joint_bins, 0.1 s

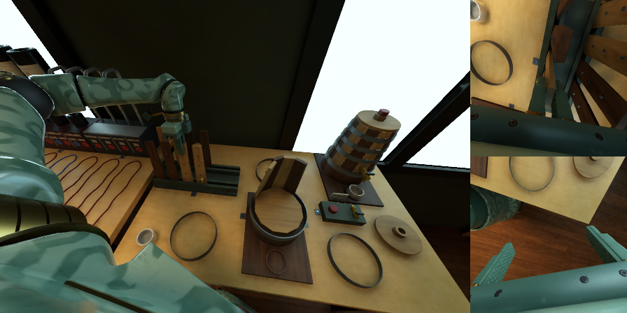R joints 115 79 -96 125 -122 119 132, 373 -358 289, 1 0 -100, 81 -59 1, 110. L joints 117 71 -120 99 -111 102 -76, 426 423 197, -15 -6 -99, 92 36 -16, 10. Torso joints 316. Base. Head 29 45. Camera 145 39 594, 62 34 -71, 49 -87 0

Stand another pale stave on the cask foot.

128 128 128 128 128 128 128 255 133 129 129 129 127 135 125 0 128 128 128 128 128 128
